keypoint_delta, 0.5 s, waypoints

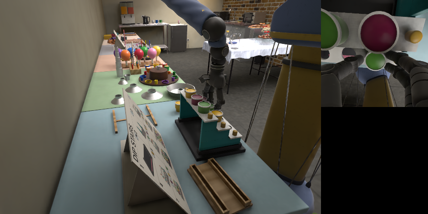R 246 424 791, 0 100 -1, -23 1 97, 47, tips 0 -35 177, 15 34 178, -15 34 178. Base. Camera 543, -1 47 88, 100 3 0

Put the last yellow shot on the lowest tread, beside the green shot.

R480414523501500490497500509t500496500i500504500m500504500 B500500500
